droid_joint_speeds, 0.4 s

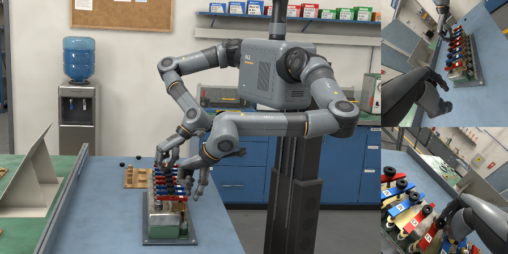R joints 65 43 -104 118 19 -79 120, 468 -40 176, 1 -1 -100, 98 -18 1, 1, tips 6 40 121, 25 62 125, 6 53 122, -14 43 57. L joints 15 65 -24 103 90 -58 -60, 538 297 218, 17 5 -98, -25 97 0, 13, tips 16 -26 123, 25 -67 125, 6 -43 74, -13 -40 67. Torso joints 891. Base. Camera 1127 1419 719, -44 -87 -23, -89 44 5

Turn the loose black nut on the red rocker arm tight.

[0.00, 0.00, 0.00, 0.00, 0.00, 0.00, 0.00, 0.86, -0.009, -0.052, 0.012, 0.003, 0.032, 0.006, 0.000, 0.037, 0.006, 0.000, -0.002, 0.015, 0.00, 0.00, 0.00, 0.00, 0.00, 0.00, 0.00, 0.87, 0.000, 0.000, 0.000, 0.000, 0.000, 0.000, 0.000, 0.000, 0.000, 0.000, 0.000, 0.000, 0.000, 0.000, 0.000, 0.003]
